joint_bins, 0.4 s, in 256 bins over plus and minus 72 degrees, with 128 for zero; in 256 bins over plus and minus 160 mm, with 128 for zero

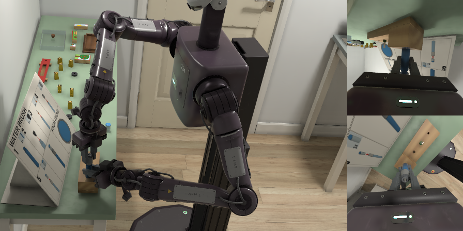R joints 106 -9 -110 76 -71 21 54, 456 104 143, 0 0 -100, -85 -52 0, 24. L joints -18 37 -6 119 -37 -7 30, 455 105 88, 59 -71 -38, 77 64 0, 21. Torso joints 745. Base. Camera 645 1352 1298, -28 -75 -60, -96 26 12

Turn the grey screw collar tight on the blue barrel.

128 128 128 128 128 128 212 0 128 128 128 128 128 128 128 35 128 128 128 128
